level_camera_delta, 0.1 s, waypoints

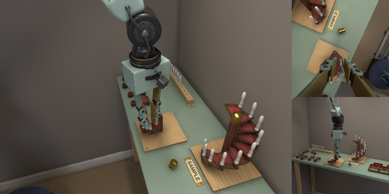R -19 516 503, 0 100 0, -86 0 -51, 26. Base. Camera 652, -4 63 78, 100 7 0

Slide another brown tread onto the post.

R500500500500498500500 B500500500
